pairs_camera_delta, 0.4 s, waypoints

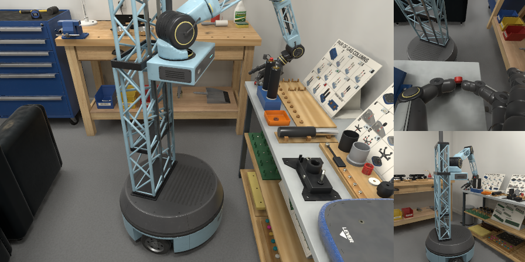R 353 -284 1673, -68 61 40, 0 -55 84, 10, tips 0 -20 158, 30 110 168, 0 14 160, -30 110 168. Base. Camera 1450, 1 -84 -55

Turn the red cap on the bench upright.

position x=+0 y=-2 z=-1 rotation rx=-0.1 ry=+0.2 rz=-0.1 grip=-10 thumb thumb_x=+0 thumb_y=+2 thumb_z=-1 index index_x=+0 index_y=+0 index_z=+0 middle middle_x=+0 middle_y=-3 middle_z=-1 ring ring_x=+0 ring_y=+0 ring_z=+0 | base forward=+0 left=+0 turn_left=+0.0
